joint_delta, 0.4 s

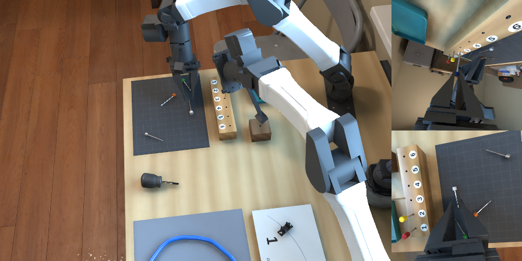R joints -10 46 69 76 65 66, 474 -262 37, -9 44 -89, 98 20 0, 18. L joints 61 49 52 29 91 1, 373 -249 98, 40 -66 -64, 86 52 0, 8. Camera 364 576 1045, 7 -58 -81, -100 -4 -5

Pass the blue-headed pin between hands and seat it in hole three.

L500500520480500503492
